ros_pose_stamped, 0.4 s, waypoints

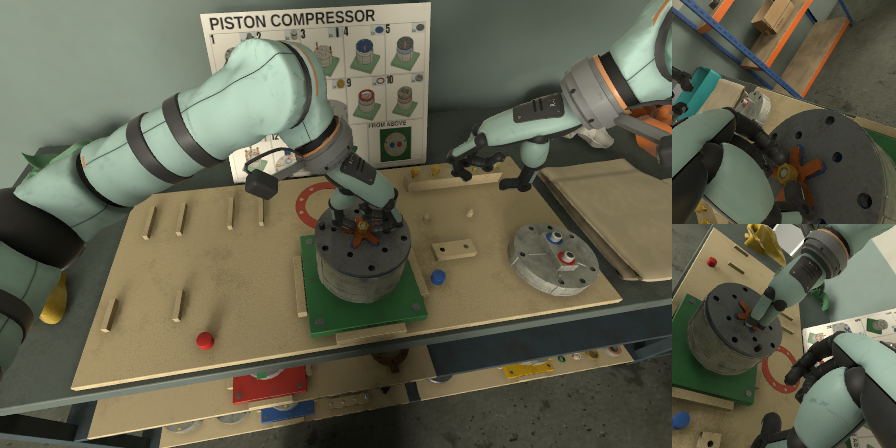R 474 -184 199, 0 1 -100, 34 94 1, 18, tips 14 18 90, 14 61 91, 5 37 63. L 455 -44 137, 0 1 -100, 19 98 1, 9, tips 15 -24 90, 15 -55 92, 6 -37 62. Base. Head -1 37. Camera 208 -3 459, 63 -1 -78, -2 -100 0
right_pose: {position: {x: 0.4741, y: -0.1842, z: 0.1987}, orientation: {x: 0.170, y: 0.985, z: 0.003, w: 0.001}}
right_gripper: {position: 0.0182}
right_thumb: {thumb_x: 0.0140, thumb_y: 0.0180, thumb_z: 0.0902}
right_index: {index_x: 0.0138, index_y: 0.0608, index_z: 0.0913}
right_middle: {middle_x: 0.0055, middle_y: 0.0368, middle_z: 0.0625}
left_pose: {position: {x: 0.4553, y: -0.0441, z: 0.1366}, orientation: {x: -0.093, y: -0.996, z: -0.007, w: 0.003}}
left_gripper: {position: 0.0087}
left_thumb: {thumb_x: 0.0149, thumb_y: -0.0243, thumb_z: 0.0900}
left_index: {index_x: 0.0146, index_y: -0.0546, index_z: 0.0915}
left_middle: {middle_x: 0.0057, middle_y: -0.0366, middle_z: 0.0619}
base: {forward: 0.0000, left: 0.0000, turn_left: 0.000}
head: {pan: -0.017, tilt: 0.646}

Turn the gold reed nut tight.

right_pose: {position: {x: 0.4736, y: -0.1837, z: 0.1990}, orientation: {x: 0.170, y: 0.985, z: 0.002, w: 0.001}}
right_gripper: {position: 0.0184}
right_thumb: {thumb_x: 0.0140, thumb_y: 0.0181, thumb_z: 0.0903}
right_index: {index_x: 0.0137, index_y: 0.0608, index_z: 0.0912}
right_middle: {middle_x: 0.0055, middle_y: 0.0368, middle_z: 0.0627}
left_pose: {position: {x: 0.4553, y: -0.0411, z: 0.1372}, orientation: {x: 0.344, y: -0.939, z: -0.002, w: 0.003}}
left_gripper: {position: 0.0085}
left_thumb: {thumb_x: 0.0150, thumb_y: -0.0244, thumb_z: 0.0900}
left_index: {index_x: 0.0142, index_y: -0.0541, index_z: 0.0914}
left_middle: {middle_x: 0.0057, middle_y: -0.0366, middle_z: 0.0620}
base: {forward: 0.0000, left: -0.0001, turn_left: 0.000}
